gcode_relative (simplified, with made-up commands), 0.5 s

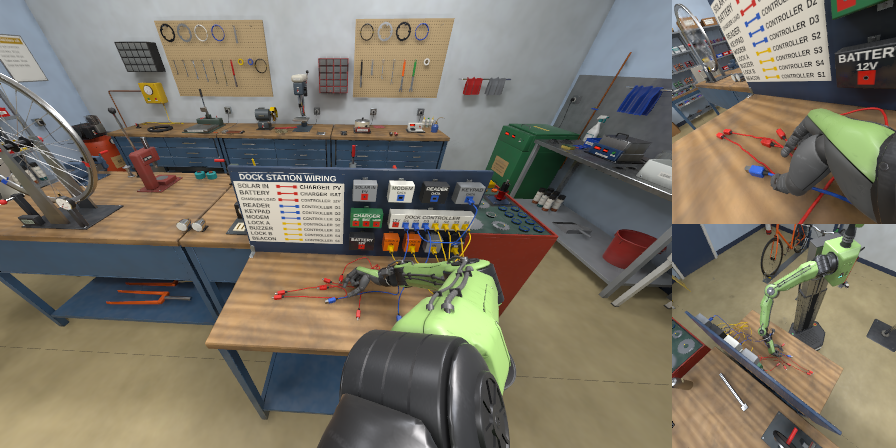R 325 -560 44, 44 62 -65, 80 -60 -3, 16, tips 15 25 125, 15 69 125, 6 43 74, -10 40 66. Base. Head -60 36. Camera 95 -76 724, 41 -70 -58, -86 -50 0

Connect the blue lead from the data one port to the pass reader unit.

G91 G1 X15.5 Y16.7 Z-4.3 A0.0 B0.0 C-1.0 S15.2
